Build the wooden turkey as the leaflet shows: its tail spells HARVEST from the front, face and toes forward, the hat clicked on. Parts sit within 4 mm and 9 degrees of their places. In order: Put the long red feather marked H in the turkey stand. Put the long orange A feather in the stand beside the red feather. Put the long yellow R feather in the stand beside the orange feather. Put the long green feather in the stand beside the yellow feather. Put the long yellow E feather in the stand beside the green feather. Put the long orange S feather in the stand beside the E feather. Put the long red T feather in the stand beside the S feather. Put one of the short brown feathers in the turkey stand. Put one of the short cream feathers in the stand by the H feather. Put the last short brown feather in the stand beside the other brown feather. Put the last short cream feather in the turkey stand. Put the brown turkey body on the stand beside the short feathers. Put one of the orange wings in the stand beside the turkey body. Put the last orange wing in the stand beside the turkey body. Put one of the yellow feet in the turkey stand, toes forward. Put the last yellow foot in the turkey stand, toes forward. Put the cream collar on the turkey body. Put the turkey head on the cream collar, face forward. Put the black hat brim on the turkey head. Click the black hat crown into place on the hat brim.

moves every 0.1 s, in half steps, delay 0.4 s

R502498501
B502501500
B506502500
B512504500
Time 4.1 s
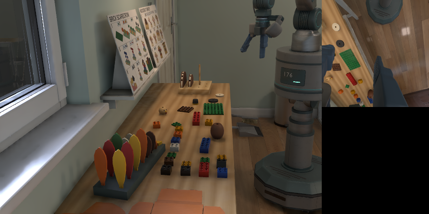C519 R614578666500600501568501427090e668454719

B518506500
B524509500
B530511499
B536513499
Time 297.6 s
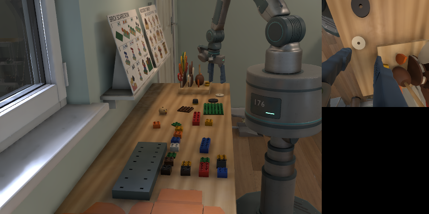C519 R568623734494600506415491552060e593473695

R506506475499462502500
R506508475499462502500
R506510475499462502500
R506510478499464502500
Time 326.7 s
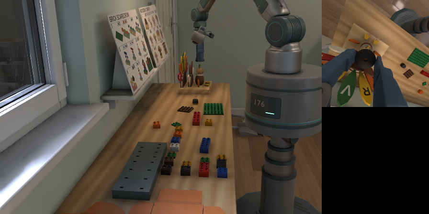C519 R554597751501599489505489401051e591473694

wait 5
R499500497498502499500
R499502497
R499508497498500499500
R502512497
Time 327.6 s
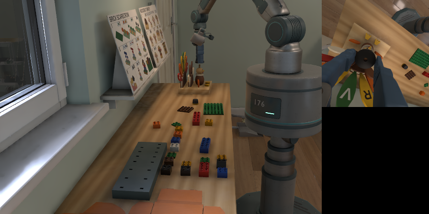C519 R554599752501599490506490401051e591474695

R502514497
R501512498
R501516498
R501520498
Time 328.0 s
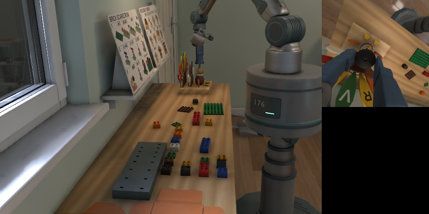C519 R554601751502599488505488401051e590475696

R501518498
R501510498
R501504498
hold
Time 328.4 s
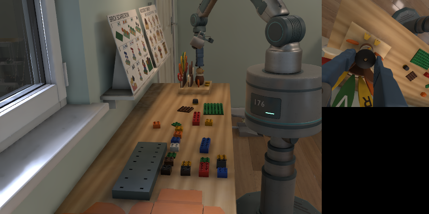C519 R554604751502599488505488401051e589477697

hold
R501498498500500500510
R501498498500500500509
hold
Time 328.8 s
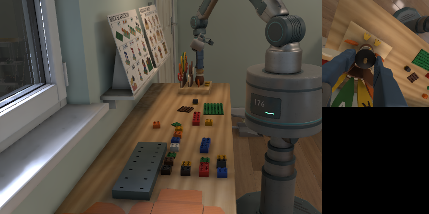C519 R554606751502599489505489401051e589478698

hold
R501496498
hold
hold
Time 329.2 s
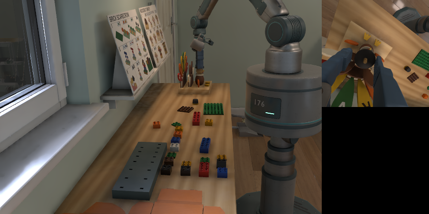C519 R554606751502599489505488401061e589478698

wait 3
R500492496
R501482494
R501470498
R502460501
R499448502
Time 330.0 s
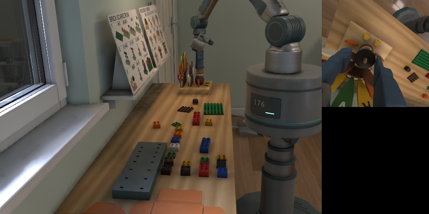C519 R554606751502599488505488401060e589478698

R498438496
R495440485
R494450471
R490470452
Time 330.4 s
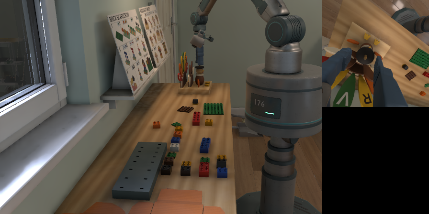C519 R554598751502599489505489401060e591474695

R485490432498500499484
R481512416498496499500
R482528407499494502500
R482540402499492502500
